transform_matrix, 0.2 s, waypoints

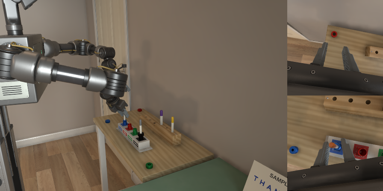R 526 68 100, 47 34 -82, 58 -81 0, 29. L 598 351 175, 55 10 -83, 17 -99 0, 36. Base. Camera 326 -1184 582, 23 93 -28, 97 -25 -2
right matrix: 0.667 0.582 0.466 0.526 0.475 -0.813 0.336 0.068 0.575 -0.003 -0.818 0.100; gripper: 0.029
left matrix: 0.814 0.169 0.555 0.598 0.138 -0.986 0.098 0.351 0.563 -0.003 -0.826 0.175; gripper: 0.036
base: 0.000 0.000 0.000

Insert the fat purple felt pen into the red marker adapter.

right matrix: 0.667 0.582 0.465 0.526 0.475 -0.813 0.336 0.068 0.574 -0.003 -0.819 0.100; gripper: 0.030
